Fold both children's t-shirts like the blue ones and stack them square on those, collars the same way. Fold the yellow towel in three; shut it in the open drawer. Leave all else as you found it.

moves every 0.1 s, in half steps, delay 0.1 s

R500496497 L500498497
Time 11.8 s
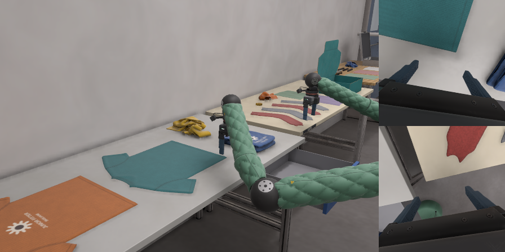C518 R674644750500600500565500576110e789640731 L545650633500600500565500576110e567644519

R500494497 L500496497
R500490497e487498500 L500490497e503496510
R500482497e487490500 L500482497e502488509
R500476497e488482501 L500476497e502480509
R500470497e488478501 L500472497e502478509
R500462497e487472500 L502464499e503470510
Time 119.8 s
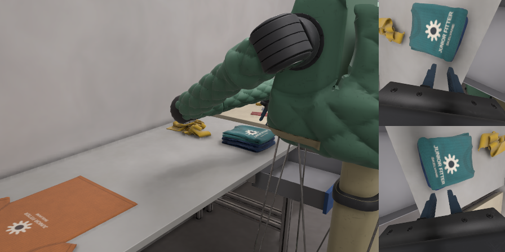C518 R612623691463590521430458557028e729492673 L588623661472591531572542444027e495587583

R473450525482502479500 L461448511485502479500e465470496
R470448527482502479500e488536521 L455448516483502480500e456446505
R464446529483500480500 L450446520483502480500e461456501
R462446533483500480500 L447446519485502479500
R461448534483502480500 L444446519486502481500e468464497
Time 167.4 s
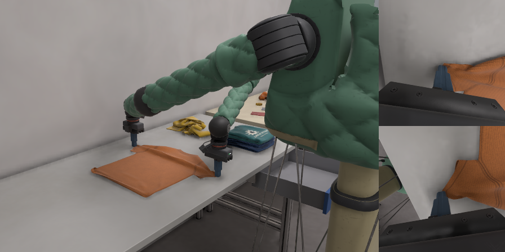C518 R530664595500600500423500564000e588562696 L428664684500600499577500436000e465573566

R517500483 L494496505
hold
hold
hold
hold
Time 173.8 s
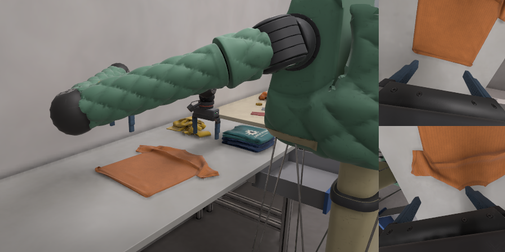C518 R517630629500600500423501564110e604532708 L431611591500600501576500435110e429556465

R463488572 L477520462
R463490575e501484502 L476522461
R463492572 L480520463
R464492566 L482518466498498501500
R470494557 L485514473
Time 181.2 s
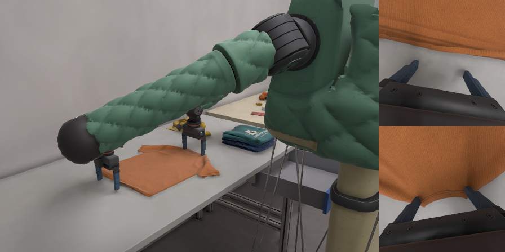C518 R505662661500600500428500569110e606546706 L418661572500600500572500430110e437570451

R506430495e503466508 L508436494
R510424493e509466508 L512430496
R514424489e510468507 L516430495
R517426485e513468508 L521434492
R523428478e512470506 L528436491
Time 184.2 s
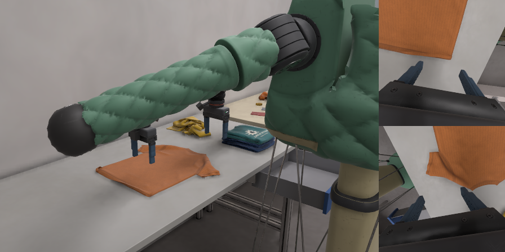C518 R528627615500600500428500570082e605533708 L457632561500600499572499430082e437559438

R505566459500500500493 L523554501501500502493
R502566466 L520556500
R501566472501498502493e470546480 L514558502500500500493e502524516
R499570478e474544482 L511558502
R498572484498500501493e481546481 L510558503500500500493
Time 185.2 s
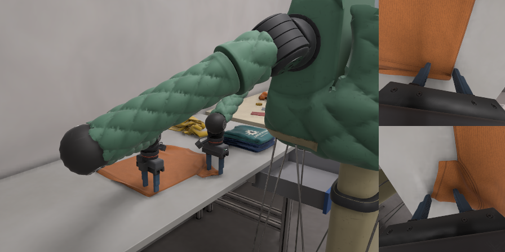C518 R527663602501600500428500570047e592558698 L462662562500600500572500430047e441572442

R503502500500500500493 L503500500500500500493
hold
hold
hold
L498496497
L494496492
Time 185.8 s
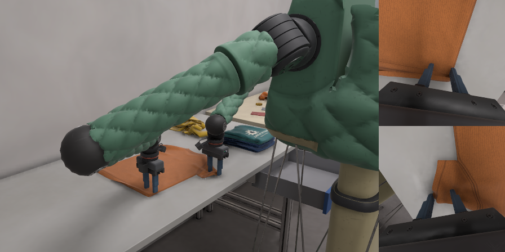C518 R527664602500600501428500569040e591559698 L462663562500600500572500430040e441573443

L489496486500500500497
L486498481
L483498480
L483498480
L483496480
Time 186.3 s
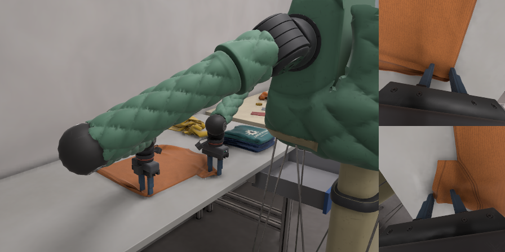C518 R527664602500600501428500569040e591560698 L458663557500600500572500430037e442571438

L482496479501498502500
L481498477
L482498479
L480496480
L483498480
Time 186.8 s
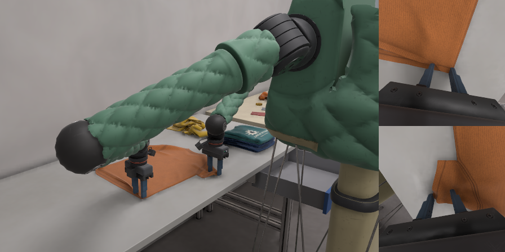C518 R527664602500600501428500569040e591559698 L452663552500600500572500431037e443567433

L489498486
L493498490
L496496495
hold
hold
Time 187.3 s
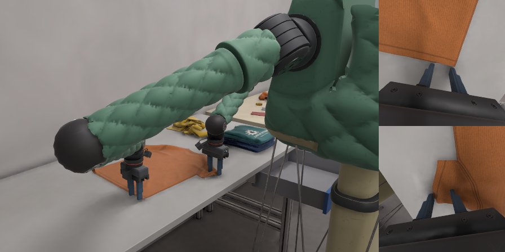C518 R527664602500600501428500569040e591559698 L449663549500600500572500431037e443565430

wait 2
L507486502
L511476504500502500500
L517478510
L526486515
L531496519
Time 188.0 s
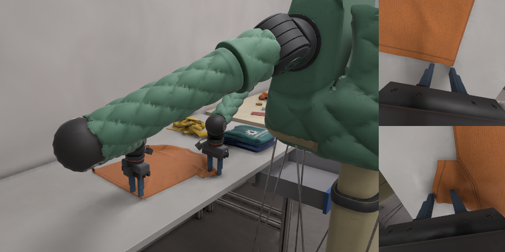C518 R527664602500600501428500569040e591559698 L451660550500600500572500430037e443565430

L530502520
L522510516e494514529
L514516509
L507510502
hold
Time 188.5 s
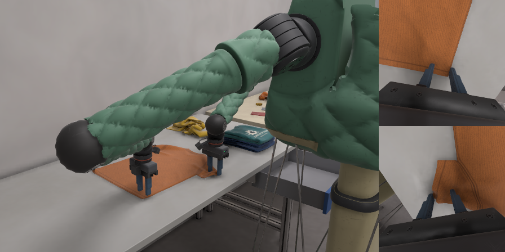C518 R527664602500600500428500569040e591559698 L457662554500600500572500430037e442568435

hold
hold
L503500500
L503502500
R504502502 L503502500
L503502500
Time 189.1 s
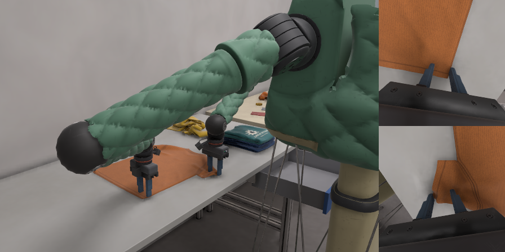C518 R527664602500600501428500569040e591559698 L457663554500600500572500430037e442568435

L503502500
R503504500 L503502500
L501502502
L501502502
R504502502 L503502500
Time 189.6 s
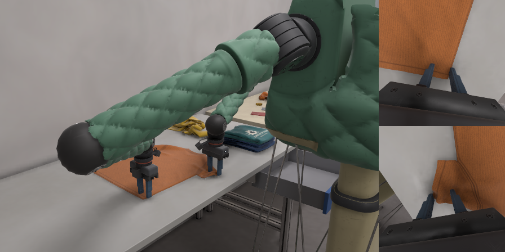C518 R527664602500600501428500569040e591559698 L457664554500600500572500430037e442569435

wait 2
R503502500
R503502500500500500493 L503502500497500500493
R502502503 L501502502
R499502506 L498502504
R498502507499500498493 L496502505500500500493
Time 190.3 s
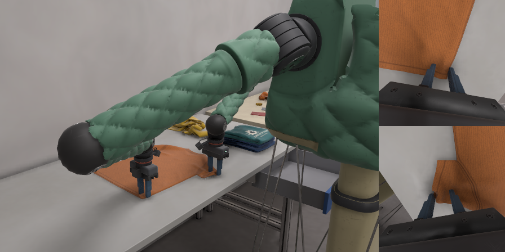C518 R527664603500600501428499569033e592560698 L457664555500600500572500430030e442569436

R498502507499500498493 L496502505
R498502507500500500493 L497502502500500500493
R498504507500500500493 L497502502
R498502507500500500493 L498502504500500500493
R498502507500502500493 L496502505
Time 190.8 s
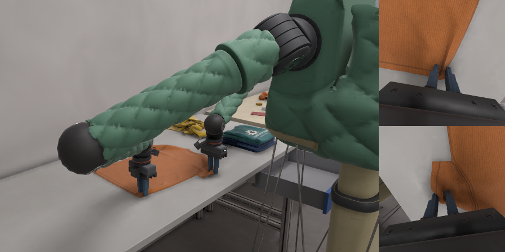C518 R525664604500600501428500569015e591559698 L455664556500600500572500430010e442569437

R500502503500502500494 L498502501499500498497
R501502502499500498496 L500502500
R503502500499500498497 L502502499498500501497
R503502500500500500500
R503502500500500500497
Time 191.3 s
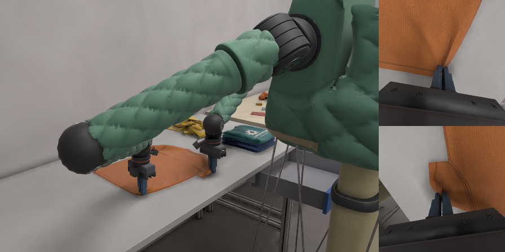C518 R525664605500600500428500570004e591559698 L455664557500600500572500430004e442570437

hold
hold
R502478503497500500504 L502494499499498498504
R501452504495500496500 L502484499498498497500
R496442508495498496500 L500480503496500495500
R493444510495498496500 L500480503495500496500
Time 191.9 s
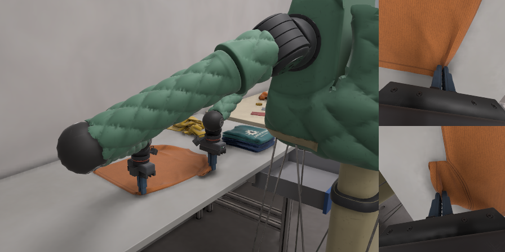C518 R524659605501600499428502570004e593556700 L454663557501600499572498431004e442569437

R488446514496500495500e498462511 L498482504495500496500
R484450519496500495500e496464508 L496482505496500495500
R481454524496500495500e499466508 L493484508496500495500
R477456527495500496500e499470506 L494486509495500496500
R474460529495500496500e498474504 L494486509495500496500
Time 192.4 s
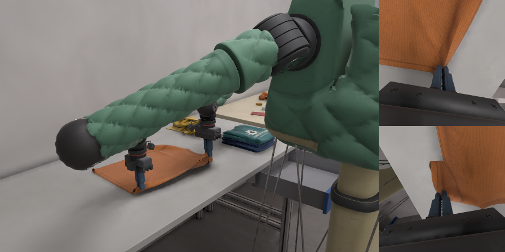C518 R520645610505600495428507569004e593546702 L453659558506600495572493431004e440568440

R472464533495500494500e495476504 L493486510495500496500
R469468535495500494500e494480502 L491486512496500495500
R468474534496500495500e494484502 L491488512496500495500
R466478538496500498500e492488499 L488490511495500496500
R464482539496500498500 L488490511495500496500
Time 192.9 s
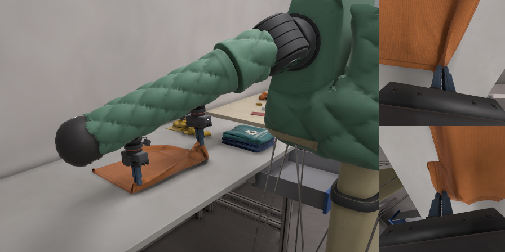C518 R511636619510599490429514569004e593539704 L450656561510599491572487431004e439568444

R464488539496500495500 L490490513495500496500
R465494541496500495500 L490494513496500495500
R465500541495500496500 L490496513496500495500
R464504539495500496500 L490496513495500496500
R467510537498500497500e474508489 L490498513495500496500
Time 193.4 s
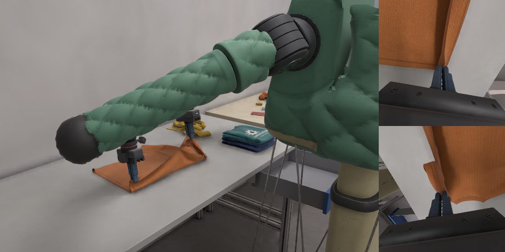C518 R500634630514598486429520568004e592538704 L446655564514598487571481432004e437568449

R467514537498500497500e474510489 L491500512495500496500
R469520535496500495500e473516487 L492502509495500496500
R472526533495500496500 L492502509496500495500
R473528530496500498500 L493502510496500495500
R477532527498500497500 L494504509496500498500
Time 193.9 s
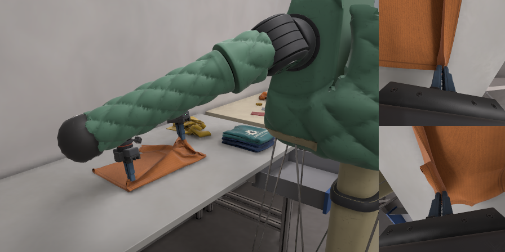C518 R491640640518597482430526567004e587540701 L443656567519597483570475433004e436570454

R481538524496500495500 L493506508496500498500
R483542520496500495500 L495508506496502495500
R486542515498500497500 L496508505496502495500
R491544512496500498500e472532479 L498508504495500496500
R494548509495500496500 L500510503495500496500
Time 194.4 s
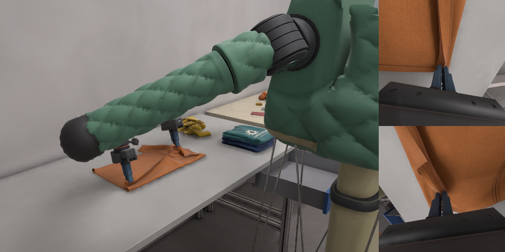C518 R485651646522595479431531566004e582548698 L441658570522595479568470434004e436571459

R498546507 L501510502495500496500
R502530503499500498500
R501504502
hold
hold
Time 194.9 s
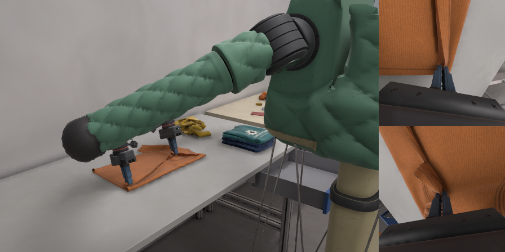C518 R483660648524594476432534565004e580553695 L440661570525594476568466435004e436573461

hold
R503492500 L503496500
R503482500 L504494499
R504468499501500502500 L505492496501500502500
R506458498502500503500 L506490495502500503500
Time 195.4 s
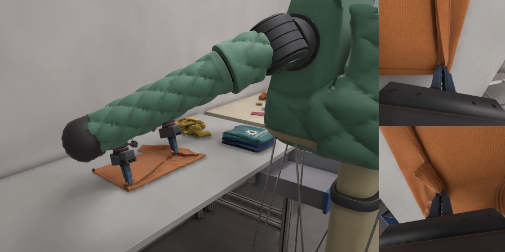C518 R483659647524594476432534565004e580552695 L440660570525594476568466435004e436572461

R510456493504500502500e496476505 L508488494502500503500
R513458490504500502500 L508488494504500502500
R514464489504500505500 L505490496504500502500
R516472488504500505500 L505492496502500503500
R520482487502500503500 L506494498502500503500
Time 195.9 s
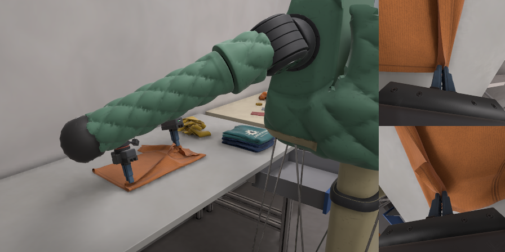C518 R485648645521596480431529566004e583545699 L441658569522595479569470434004e436571458

R522490486502500503500 L504496499502500503500
R522500486501500502500 L504496499502500503500
R520506487 L503496498502500503500
R514514495498500497500 L502498499
R506522498498500497500 L502500499499500498500
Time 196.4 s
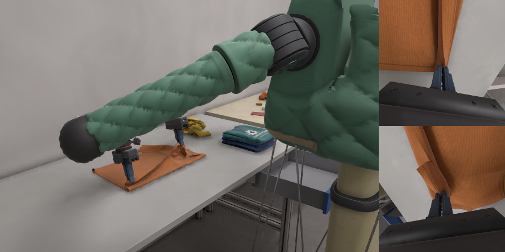C518 R490647642519596481431527567004e587545700 L442658568519596482569473433004e436571456

R500530503498500497500e479524485 L503504500498500497500
R496534508498500497500e477520485 L503506500496500498500
R492534509 L503506500496500498500
R492532509499500498500 L501506502498500497500
R494522509
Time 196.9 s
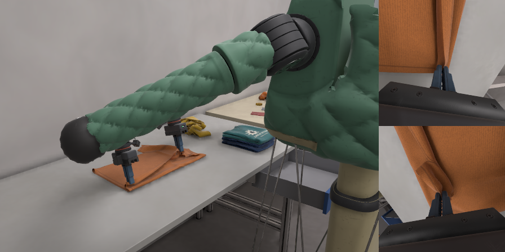C518 R489656643522595479432530566004e584549698 L442659568521596480569471434004e437572457

R496514505 L503500500
R500506503
hold
hold
hold
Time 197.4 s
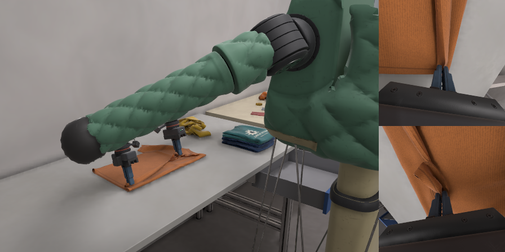C518 R488660644522595479432531566004e582552697 L442660569522595479569470434004e437572458

R500498503505500506520 L501498502505502506520
R498498504511500514500 L500500503510502513500
R496498508516500518500 L496498505515500517500
R493500510517500517500 L493496508516500518500e500494490
R488500514516500515500 L490496510515500517500
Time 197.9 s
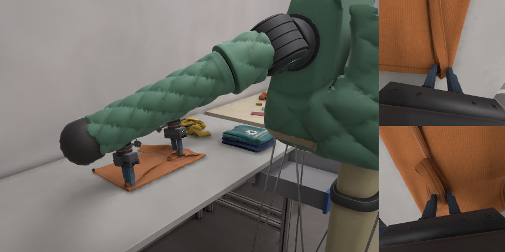C518 R486660646512598488429518568024e584550698 L441661570513598487571482432024e437572455

R483500517515500517500 L488498514515500517500
R479500523513500515500 L486498518513500515500
R479500525510500510500e482498493 L483496520511500512500
R476498528505500506500 L480496520
R473496527 L480496520
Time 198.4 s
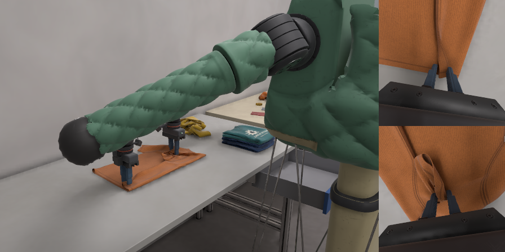C518 R481661651501600499428501570024e584548698 L436661574500600499572499430024e437571452

R473494527 L479494523
R476492525 L483492520
R486494515 L491492512
hold
hold
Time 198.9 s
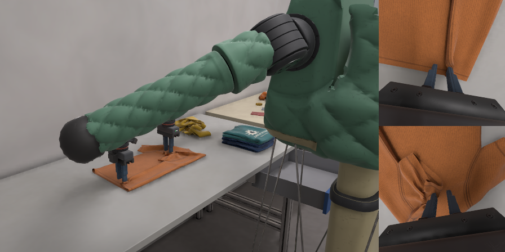C518 R474660657500600499428501569024e581548697 L431660579500600499572499430024e437571456

hold
hold
R500486503 L501486502
R498474507 L498470504
R498456511e494480502 L492448509503500500500
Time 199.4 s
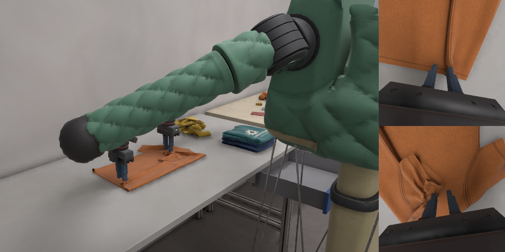C518 R474658658500600499428500569024e581548697 L431658579500600499572499430024e436571456

R501442512503500500500 L488432514
R506432511 L481426519
R511432512 L477430522
R520438513 L471434529
R525438514e517470513 L465434533e484478542
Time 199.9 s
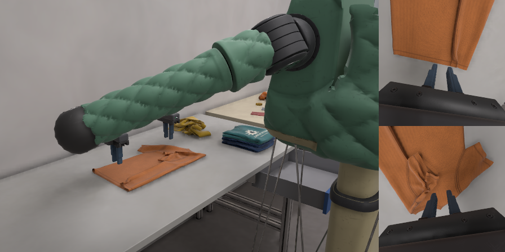C518 R475643661500600501428499570024e584539701 L426641583500600500572500430024e434565458

R532436513e522466513 L459436538
R537438513e531472515 L456442542
R545440514e536474515 L452446546
R547446513 L452454543
R537460510 L462464536
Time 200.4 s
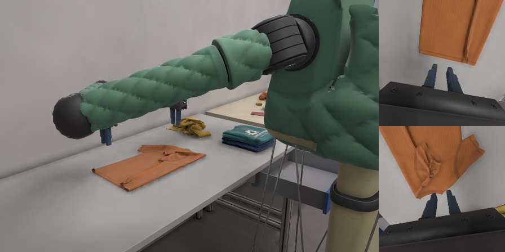C518 R484627665500600501428499570024e595529706 L413626595501600500572500430024e430559468

R526474505 L475478523
R514486499 L488488511
hold
hold
hold
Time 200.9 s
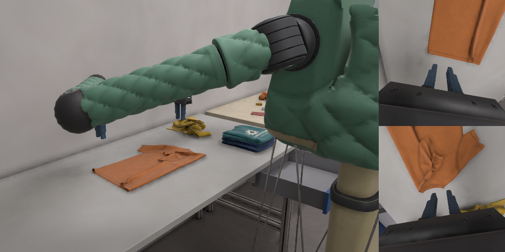C518 R489622665500600501428499569024e601526708 L408622599500600500572500430024e429558473

hold
hold
hold
L504496499
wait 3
R502504489500500500524 L501504502500500500514
R500512473 L498512504
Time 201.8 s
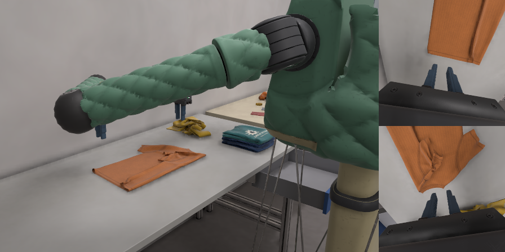C518 R489622665500600501428500569024e601526708 L408622599500600500572500430024e429558473

R497528452 L493524508
R494540438e453530483 L491534512
R493550433e447536479 L490540513
R493552440e453538480 L488540514501500502500
R496558448e457544479 L490540513
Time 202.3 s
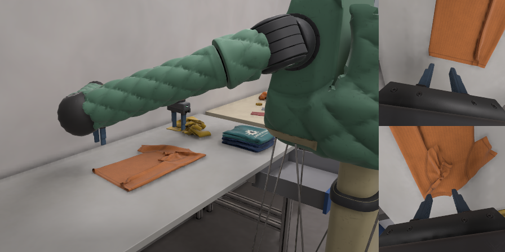C518 R487630654500600501428500569048e593531705 L406629601501600500572500430038e430561477

R496558458498500501500e462546479 L490538513
R499562466e463548477 L491540514
R498564474 L492540513
R500566483 L490538513
R499564488 L491536512
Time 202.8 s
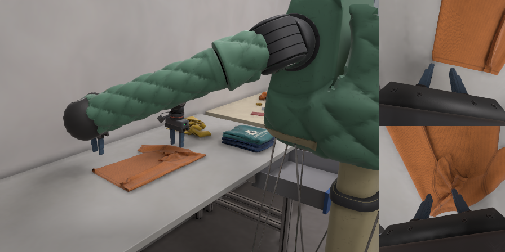C518 R485649641500600500428500570048e585542700 L402643605500600500572500430038e431566482

R501552494 L494528509
R502530499 L496514505
R503512498 L500504503
R503500498
R503498500
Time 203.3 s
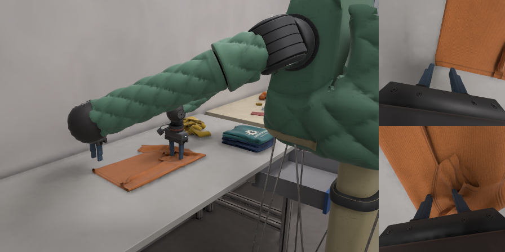C518 R485661640500600500428500570048e583550697 L400650607500600500572500430038e432569486

R503498500e488502494
hold
hold
hold
hold
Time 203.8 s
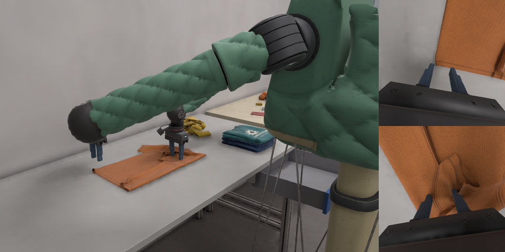C518 R485661640500600500428500570048e582549697 L400650607500600500572500430038e432569486

L504494502
hold
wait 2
R505498504
R510498507
R517498513
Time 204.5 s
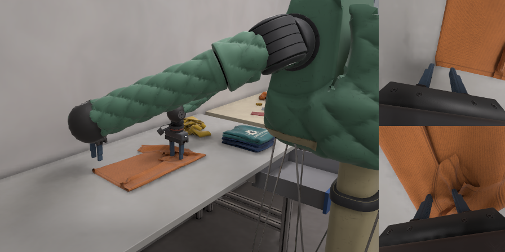C518 R485661640500600500428500570048e583549698 L400650608500600500572500430038e432569486

R521498519
R525498524
R525498524
R525498524
R525498524
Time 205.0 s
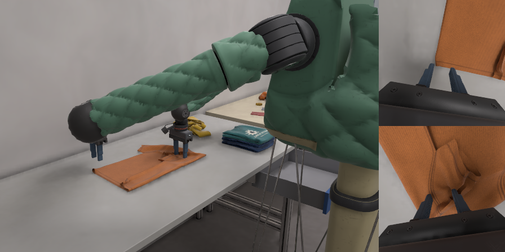C518 R490661645500600500428500570048e589548700 L400649608500600500572500430038e432569486

R525498524e515496507
R525498524
R524496522
R527498523
R525498524
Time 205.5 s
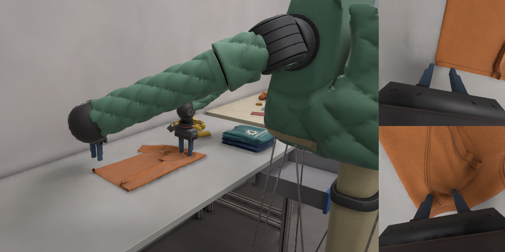C518 R496661652500600500428500570048e596546703 L400650608500600500572500430038e432569486

R523498521
R515498514
R510498507
R505498504
hold
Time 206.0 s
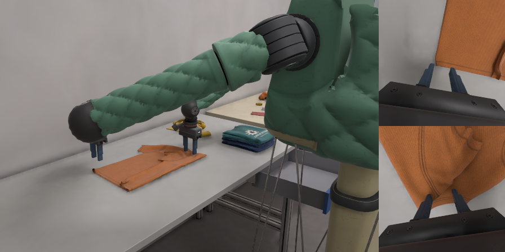C518 R501662656500600500428500570048e601546705 L400649608500600500572500430038e432569486

R502496499 L502496499
hold
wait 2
R503498498
hold
hold
